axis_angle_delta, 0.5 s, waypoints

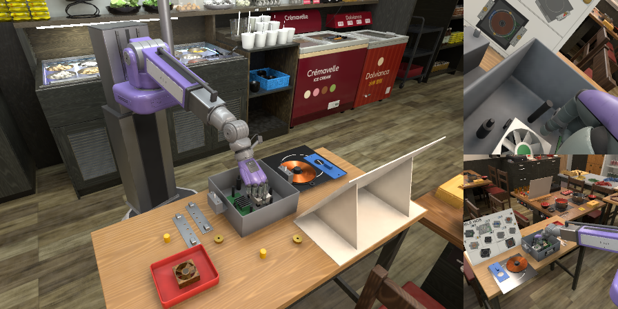R 711 -40 35, -1 3 -100, 97 -26 -2, 40, tips 15 7 122, 15 87 122, 6 35 82, -8 30 74, -17 31 65. Base. Camera 1161 -621 668, -59 60 -54, 71 70 0

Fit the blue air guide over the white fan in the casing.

position: 0.7 2.1 9.0; gripper: 3.9; thumb: 0.0 0.1 0.0; index: 0.0 0.0 0.0; middle: 0.1 0.0 0.4; ring: 0.0 0.1 0.3; little: 0.0 0.1 0.5
base: 0.0 0.0 0.0
